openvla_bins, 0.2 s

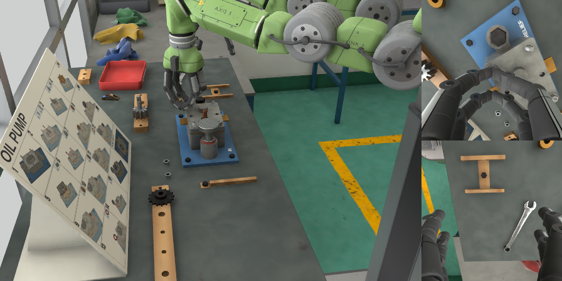R -11 -273 1338, 2 84 54, -99 9 -10, 126, tips 18 -74 147, 18 74 146, -18 74 147, -18 -75 147. L -63 -97 1103, 1 84 55, 90 23 -37, 0, tips 19 7 146, 18 -6 146, -18 -4 145, -18 6 145. Base. Camera 606, -2 -84 -54

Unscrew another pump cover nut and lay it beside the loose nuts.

128 128 128 128 128 128 255 128 128 128 128 128 128 128 128 128 128 128 128 128 128 128 128 128 128 0 128 140 135 128 111 139 128 111 139 128 144 138 128 128 128
